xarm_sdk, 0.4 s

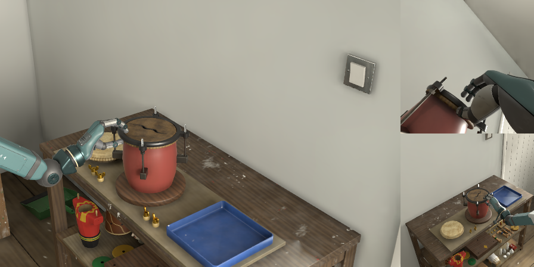R 629 -16 224, 94 -5 -33, 33 -2 95, 22, tips 15 28 124, 24 65 125, 6 65 125. Base. Camera -134 -1314 1029, 56 68 -47, 78 -62 2
arm.set_servo_cartesian([629.2, -16.2, 224.4, 109.1, -0.1, 86.9])
arm.set_gripper_position(195)
arm.move_thumb(14.8, 27.8, 124.1)
arm.move_index(23.7, 64.7, 125.2)
arm.move_middle(6.0, 64.8, 125.0)
base.move(0.0, 0.0, 0.0)

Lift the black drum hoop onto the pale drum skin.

arm.set_servo_cartesian([628.3, -16.6, 235.6, 109.0, -0.2, 87.0])
arm.set_gripper_position(179)
arm.move_thumb(15.8, 29.7, 124.1)
arm.move_index(23.5, 64.3, 125.2)
base.move(-0.2, 0.0, 0.0)
